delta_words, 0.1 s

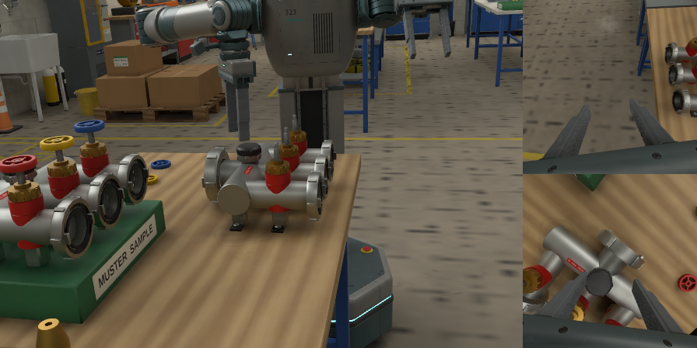R -74 338 1270, -2 100 -2, -31 1 95, 82. L 391 202 1384, -2 79 -61, -100 0 4, 70. Base. Camera 513, -2 33 94, 100 6 0

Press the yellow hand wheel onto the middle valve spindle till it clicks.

R left 56 up 3 away 38 tipnear 3 ccw 4 tipleft 4 L left 1 tipaway 0 B500500500
